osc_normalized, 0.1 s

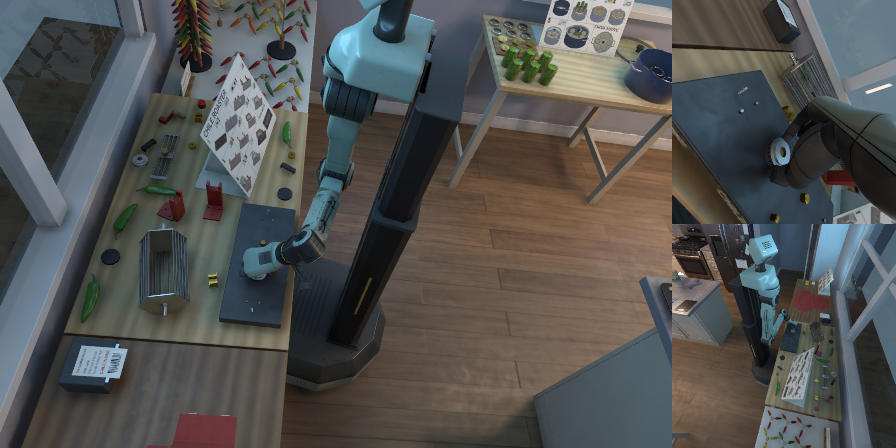R 218 235 53, 16 -30 -94, 89 45 1, 30, tips 19 22 149, 19 89 150, 8 54 76, -14 51 67. Base. Camera -6 910 1352, 3 -58 -81, -96 -25 15

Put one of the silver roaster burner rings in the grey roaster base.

[0.000, 0.000, 0.000, 0.000, 0.000, 0.000, 0.34, -0.001, -0.027, 0.000, -0.001, 0.026, 0.000, 0.000, -0.003, 0.022, 0.000, -0.007, 0.022, 0.000, 0.000, 0.000]
